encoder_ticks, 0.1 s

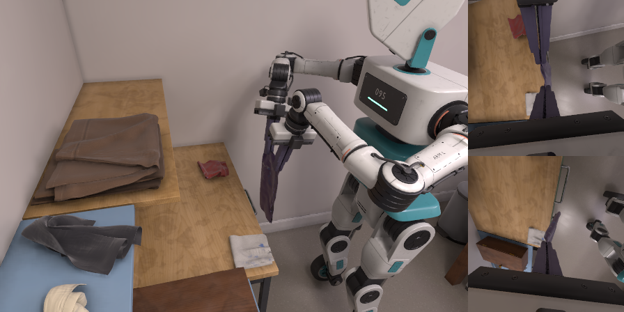R joints 84 42 -76 112 -92 77 155, 460 -67 1026, 17 37 -91, -98 -5 -21, 3. L joints 82 25 -73 103 -97 90 -12, 455 17 1019, 11 -23 -97, -99 -5 -11, 3. Torso joints 402. Base. Camera 764 756 1575, -18 -81 -55, -98 20 3
3007,2521,1178,3320,996,2920,3807,3,2986,2333,1214,3219,944,3070,1915,3,402,0,0,2048

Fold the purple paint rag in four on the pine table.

3007,2521,1178,3320,995,2919,3808,0,2987,2333,1214,3219,944,3070,1914,0,402,0,0,2048
